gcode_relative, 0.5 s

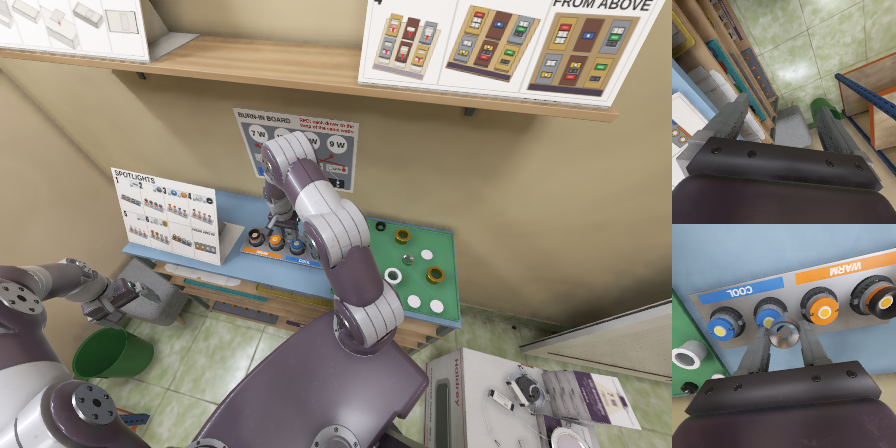R 482 -257 95, -1 0 -100, 83 56 -1, 42. L 536 229 129, 0 0 -100, 0 100 0, 94. Base. Head -42 53. Camera -1 -50 817, 45 -41 -80, -67 -74 0

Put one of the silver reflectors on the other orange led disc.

T1 G91 G1 X39.2 Y32.1 Z-5.0 A0.0 B0.0 C0.0 S35.8
T2 G91 G1 X0.1 Y0.4 Z-0.1
